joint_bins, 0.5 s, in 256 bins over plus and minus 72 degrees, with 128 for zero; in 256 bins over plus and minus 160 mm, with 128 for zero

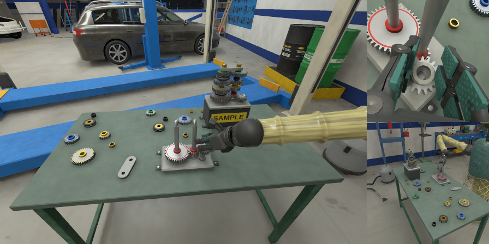R joints 137 67 40 141 -127 -40 -118, 615 -199 123, 65 37 -67, 49 -87 0, 32. Torso joints 498. Base. Head -11 35. Camera 136 -18 583, 80 -16 -58, -20 -98 0

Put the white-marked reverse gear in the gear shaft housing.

121 127 127 127 117 130 133 50 128 128 128 128 128 128
